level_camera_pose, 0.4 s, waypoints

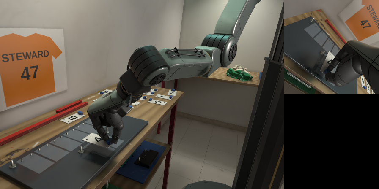R -80 310 496, 9 98 19, -90 0 43, 2, tips 20 38 149, 22 65 150, 8 54 78, -14 51 69. Base. Camera 381, 2 33 94, 100 -6 0
R480577374509598519410500543002t500500500i500500500m500500500r500500500 B500500500

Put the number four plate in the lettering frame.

R480581375509598519410500544000t501505499i500495499
